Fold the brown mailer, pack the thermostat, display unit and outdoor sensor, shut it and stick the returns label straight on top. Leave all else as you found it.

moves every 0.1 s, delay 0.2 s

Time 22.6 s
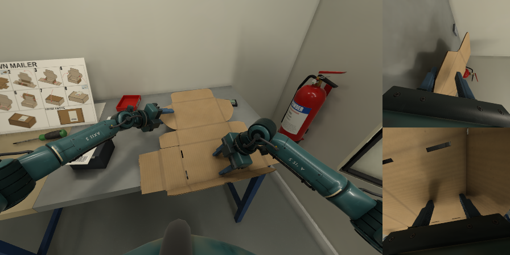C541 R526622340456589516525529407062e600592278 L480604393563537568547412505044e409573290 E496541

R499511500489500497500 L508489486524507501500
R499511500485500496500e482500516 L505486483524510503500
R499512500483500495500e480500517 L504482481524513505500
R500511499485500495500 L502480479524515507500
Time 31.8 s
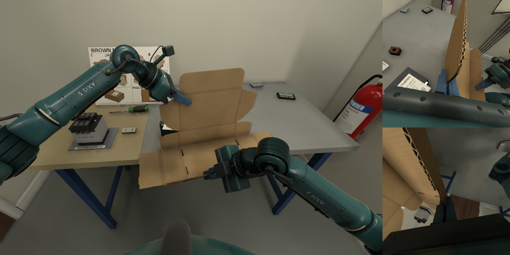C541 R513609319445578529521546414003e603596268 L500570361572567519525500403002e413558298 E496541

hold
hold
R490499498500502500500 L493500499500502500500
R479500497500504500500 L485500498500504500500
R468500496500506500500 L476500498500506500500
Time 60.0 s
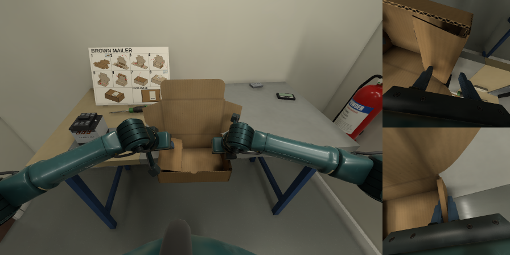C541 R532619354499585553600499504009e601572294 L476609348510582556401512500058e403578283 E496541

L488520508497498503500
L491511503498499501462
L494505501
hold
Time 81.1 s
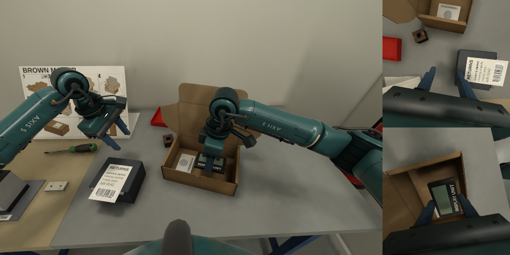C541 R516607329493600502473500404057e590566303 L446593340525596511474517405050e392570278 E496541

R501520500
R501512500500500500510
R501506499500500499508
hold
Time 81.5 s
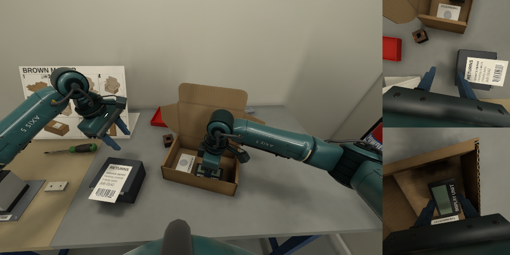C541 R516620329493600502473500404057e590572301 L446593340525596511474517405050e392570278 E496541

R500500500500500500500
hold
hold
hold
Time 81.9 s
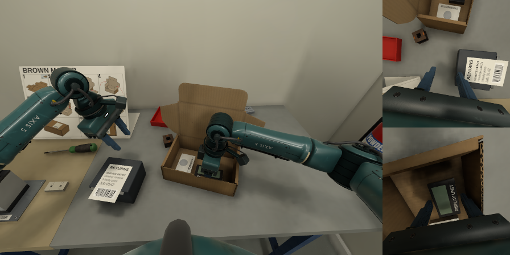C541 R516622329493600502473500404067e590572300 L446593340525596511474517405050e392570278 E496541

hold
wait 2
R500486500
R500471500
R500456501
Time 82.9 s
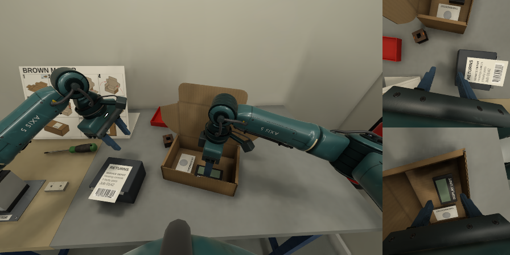C541 R517606329493600502473500404065e590566303 L446593340525596511474517405050e392570278 E496541

R553495485511499493500
R556500485511499493500
R557500486510500493539
R557497493504507494500
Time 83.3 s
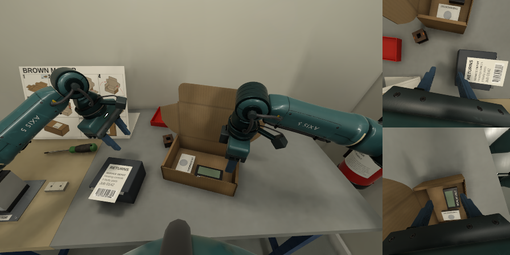C541 R534597324500599515475515404065e605557297 L446593340525596511474517405050e392570278 E496541

R556495502497515496500
R554492515490523500500
R550491525486530503500
R545492534489533506500
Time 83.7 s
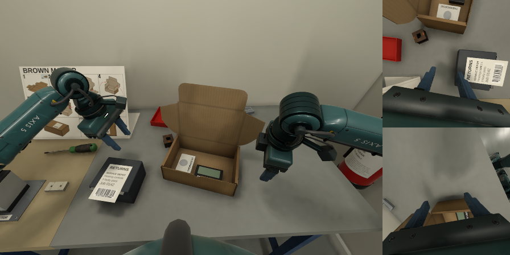C541 R558596321510597521467523409089e621552281 L446593340525596511474517405050e392570278 E496541

R541495540495533508500
R539497544501532509500
R536499546504531509500
R534501548506531509500
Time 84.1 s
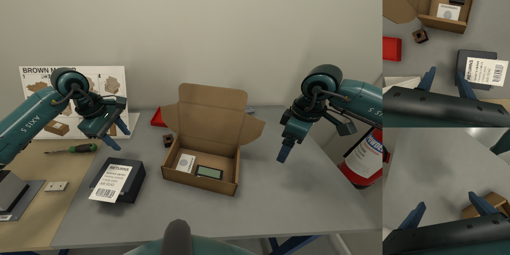C541 R578592334506600502428506430104e624550278 L446593340525596511474517405050e392570278 E496541

R532503549508529508500
R529507550510525507500
R524512552514520506500e493504509
R516519553517513503500
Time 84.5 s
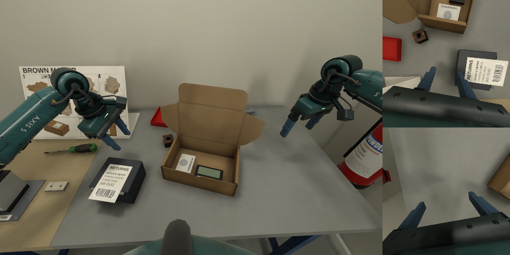C541 R592592354495599509405498469104e622550280 L446593340525596511474517405050e392570278 E496541

R511524554520508500500
R507527553521505499500
R506526551521503499500
R504521541518502499500
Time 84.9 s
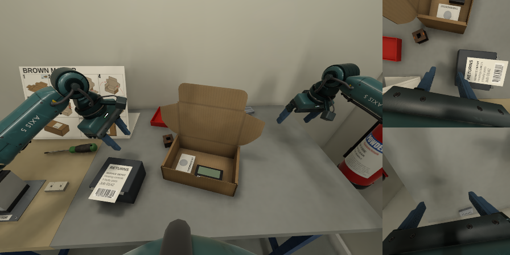C541 R601599375493595532401496489104e618554284 L446593340525596511474517405050e392570278 E496541

R502515529513502499500
R500507516508501499500
hold
hold
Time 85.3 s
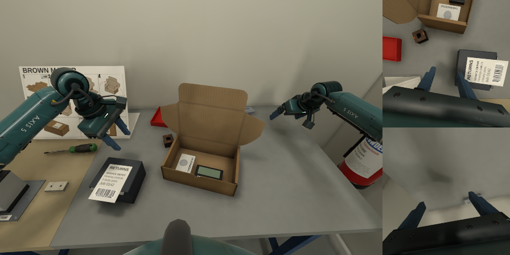C541 R603608392495584553400499493104e613560288 L446593340525596511474517405050e392570278 E496541

R499500500
hold
hold
B501499505
B504496519
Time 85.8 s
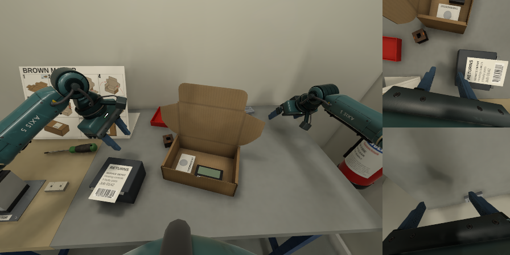C541 R603609394496583556400500493104e613560288 L446593340525596511474517405050e392570278 E496541

B508492537
B512489550
B513488552
B511490544
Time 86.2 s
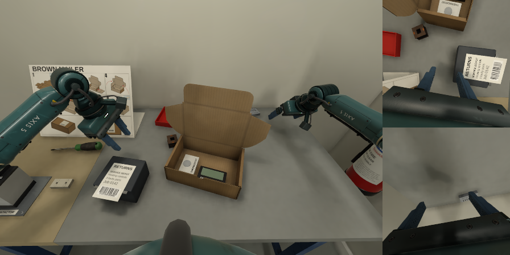C541 R603609394496583556400500493104e613560289 L446593340525596511474517405050e392570278 E496541

B506494526
hold
hold
hold
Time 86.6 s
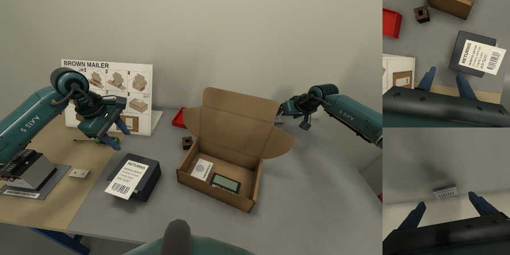C541 R603609394496583556400500493104e613560288 L446593340525596511474517405050e392570278 E496541

hold
hold
R503509508
R505519517
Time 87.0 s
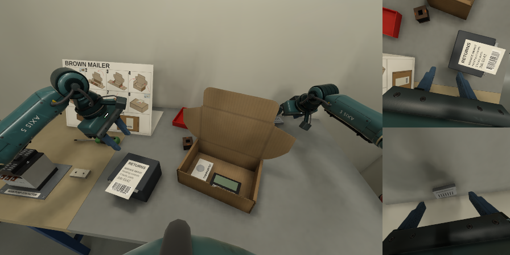C541 R603609394496583556400500493104e613560288 L446593340525596511474517405050e392570278 E496541

R503525522
R502525521
R501520515500501499500
R500514509
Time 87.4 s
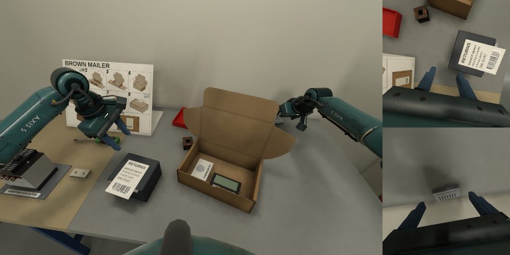C541 R604615400496583556400499493104e606562294 L446593340525596511474517405050e392570278 E496541

R500507504
hold
hold
R500500500500500500467
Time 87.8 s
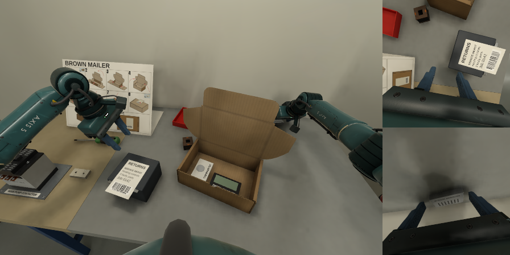C541 R605621404497583556400500494104e598564300 L446593340525596511474517405050e392570278 E496541

hold
hold
hold
hold
hold
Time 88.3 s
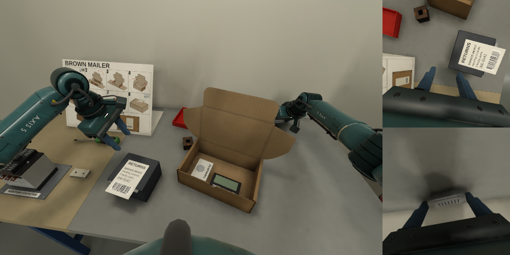C541 R605622404497583556400500494086e598564300 L446593340525596511474517405050e392570278 E496541

hold
hold
R498490500500500500496
R493481500
R480476501
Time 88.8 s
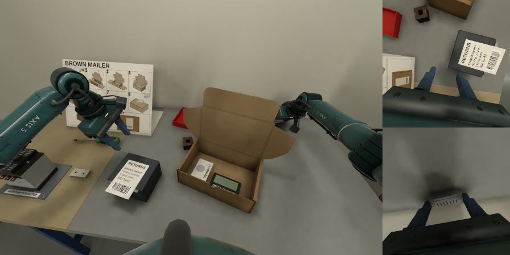C541 R605622404497583556400500494075e598564300 L446593340525596511474517405050e392570278 E496541

R467479502
R459481504
R459483504
R466487503
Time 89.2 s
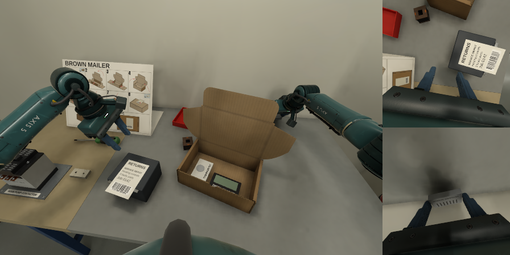C541 R597613405497583556400500494075e600561299 L446593340525596511474517405050e392570278 E496541

R477491501
R489495501
hold
hold
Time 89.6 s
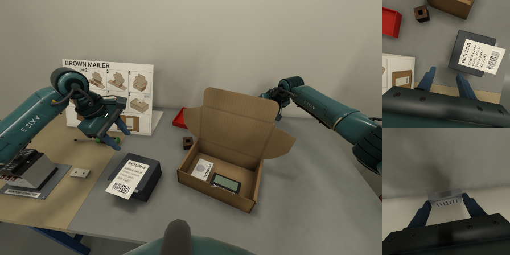C541 R583608406497583556400500494075e598560301 L446593340525596511474517405050e392570278 E496541

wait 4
R501500500
hold
hold
hold
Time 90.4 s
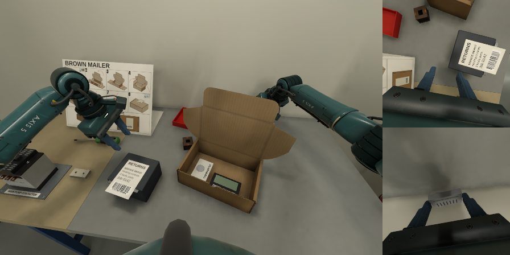C541 R582607406497583556400500494075e598560301 L446593340525596511474517405050e392570278 E496541

B499501496
B497505486
B493512472
B490518457
B487523444
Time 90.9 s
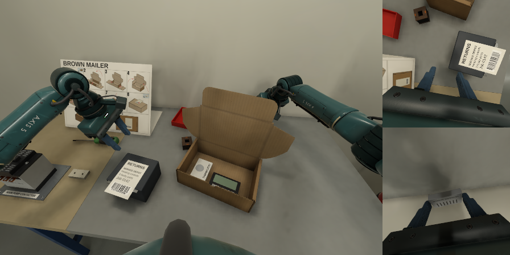C541 R582607406497583556400500494075e597560301 L446593340525596511474517405050e392570278 E496541

B486527435
B485529429
B484531425
B484530426
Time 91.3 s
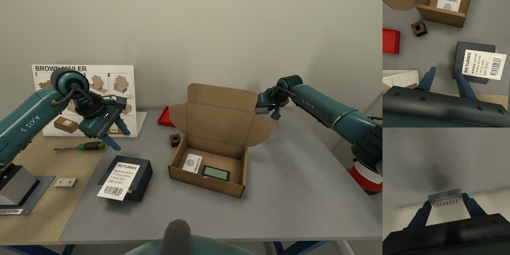C541 R582607406497583556400500494075e597560301 L446593340525596511474517405050e392570278 E496541

B485529430
B486525438
B488521447
B491516460
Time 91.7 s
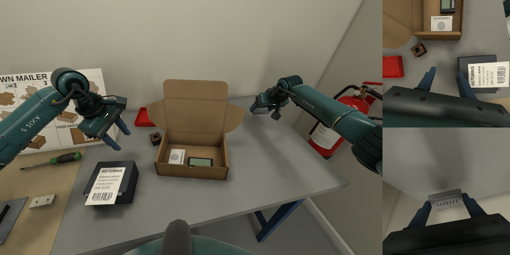C541 R582607406497583556400500494075e598560301 L446593340525596511474517405050e392570278 E496541

B495511474
hold
hold
hold
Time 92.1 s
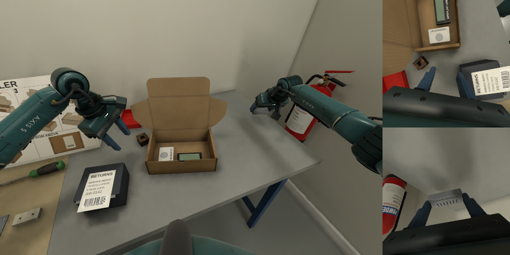C541 R582607406497583556400500494075e598560301 L446593340525596511474517405050e392570278 E496541

hold
hold
R492500489499506502500
R483500478498514505500
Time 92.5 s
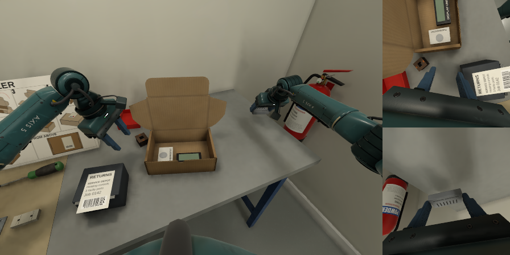C541 R582607406497583556400500494075e597560301 L446593340525596511474517405050e392570278 E496541

R474500466497521509500
R468499458496525511500
R465499454496526511500
R464497454496524510500
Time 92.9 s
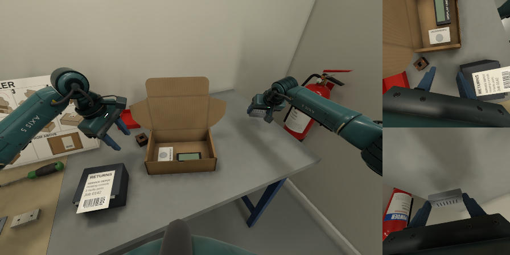C541 R577607400500584555400495507075e602561298 L446593340525596511474517405050e392570278 E496541

R463494455497517506500
R463490456499509502500
R463485457500499498500
R463481458501491495500
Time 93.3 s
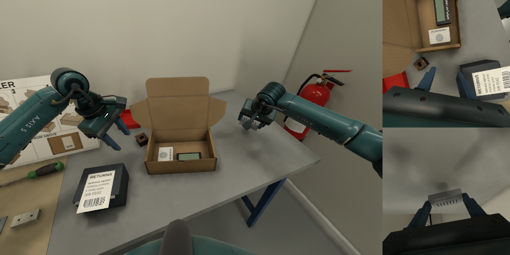C541 R563606381506586550411482541075e606563294 L446593340525596511474517405050e392570278 E496541

R462479460501487493500
R461480462502486492500
R455484469501485492500
R449489477501484493500
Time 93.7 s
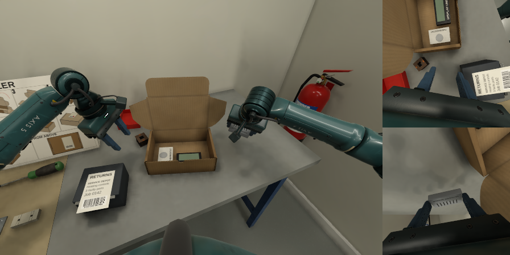C541 R545599361507585552407487535075e605563295 L446593340525596511474517405050e392570278 E496541

R445496489501485495500
R443502498501486497500
R442505503500486497500e457498520
R444508506500487497500
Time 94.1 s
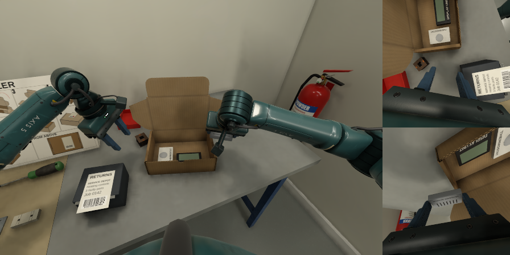C541 R525594351504583555401496514075e594563302 L446593340525596511474517405050e392570278 E496541

R456520512501490498500
R470534518501493500500
R485543520
R495543517
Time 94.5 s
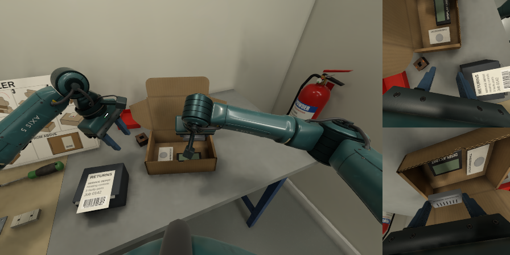C541 R502598354498583556400500497075e577563309 L447593340525596511474517405050e392570278 E496541

R500537510500500500500
R501528505
R501519501
R501513500500500500510
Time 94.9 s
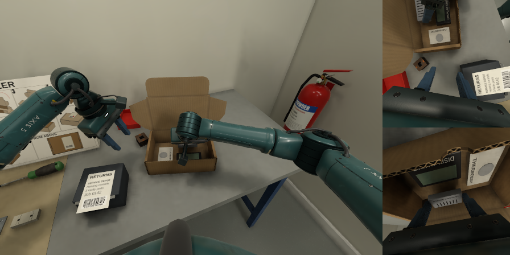C541 R498615360496583556400500494075e572570308 L446593340525596511474517405050e392570278 E496541

R500506500
hold
hold
hold
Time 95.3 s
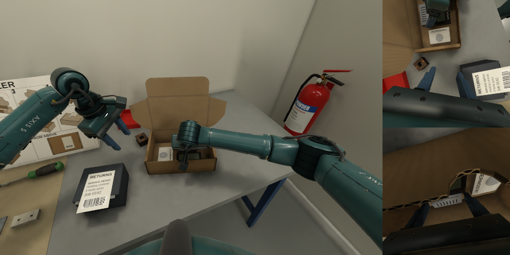C541 R498621361496583556400500493085e571573306 L446593340525596511474517405050e392570278 E496541

hold
R501489493 L493490503498497494495
R501477484 L485480507495495488500
R501463476 L476469510493492482500
R503456472499500501475 L472462512491490478500
R511452475495498504500 L471458514491488476500e494485501
